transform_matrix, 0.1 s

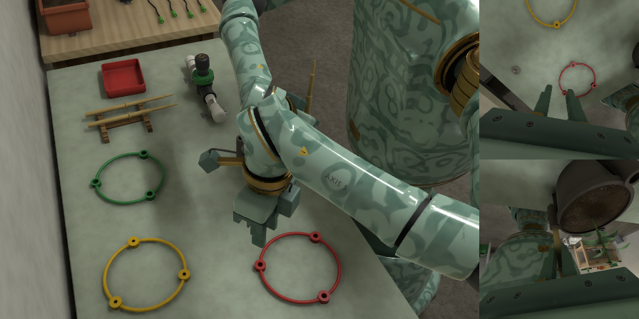R 290 35 160, -55 -45 -71, 63 -78 1, 11. L 433 308 204, 0 0 -100, -65 -76 1, 28. Base. Camera 546 719 793, -12 -69 -71, -98 18 0
right matrix: 0.552 0.631 -0.545 0.290 0.442 -0.776 -0.450 0.035 -0.707 0.007 -0.707 0.160; gripper: 0.011
left matrix: 0.761 -0.649 -0.004 0.433 -0.649 -0.761 -0.004 0.308 -0.001 0.005 -1.000 0.204; gripper: 0.028
base: 0.000 0.000 0.000

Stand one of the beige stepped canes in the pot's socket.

right matrix: 0.552 0.631 -0.546 0.290 0.443 -0.776 -0.450 0.034 -0.707 0.007 -0.707 0.143; gripper: 0.000
left matrix: 0.761 -0.649 -0.004 0.433 -0.649 -0.761 -0.003 0.308 -0.001 0.005 -1.000 0.204
